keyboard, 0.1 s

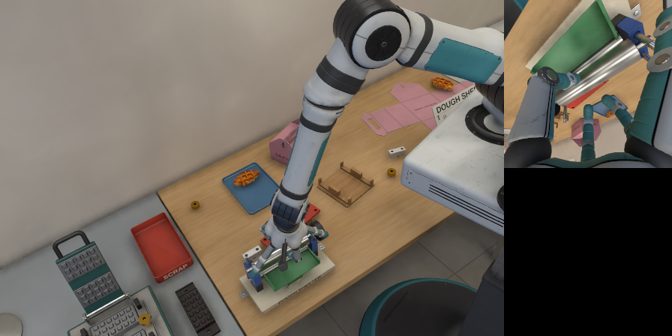R -39 949 694, -11 95 29, -45 -31 84, 49, tips 0 -33 146, 112 -36 129, 18 27 146, -18 26 146, -108 -36 133. Base. Camera 1846, -9 69 72, 99 13 0

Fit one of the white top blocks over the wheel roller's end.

> d8 r12 w13 z2 little -2 0 -3
